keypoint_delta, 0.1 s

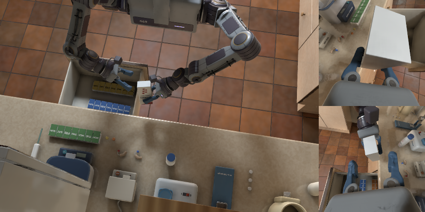R -136 1171 511, 80 55 -24, 0 -40 -92, 72. L -69 1256 474, -80 55 -24, 0 40 92, 35. Base. Camera 1602, -1 95 32, 100 1 0

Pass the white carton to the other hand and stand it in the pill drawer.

R525518493500500500499500500 L500500500500485469500513532 B500500500
